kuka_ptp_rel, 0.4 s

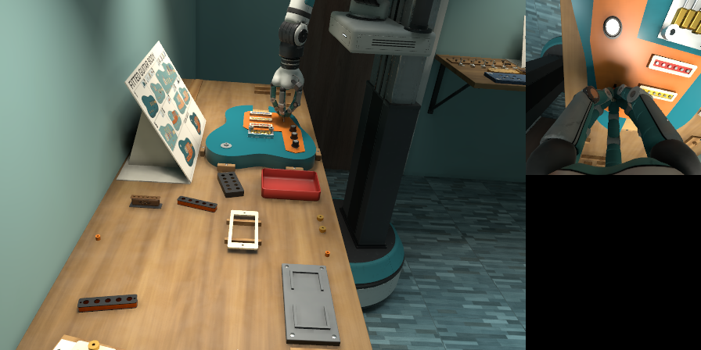R joints -42 38 124 0 18 87, 367 279 76, 0 0 -100, 70 -71 0, 6, tips 0 -10 147, 10 -3 147, 7 10 147, -6 9 147, -10 -3 148. Torso joints 830. Base. Camera 600 1634 600, -11 -87 -49, -99 9 7

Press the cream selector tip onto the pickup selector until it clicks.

PTP_REL {A1 0.00, A2 0.17, A3 -0.27, A4 0.00, A5 0.11, A6 -0.01}
GRIP(0.0)
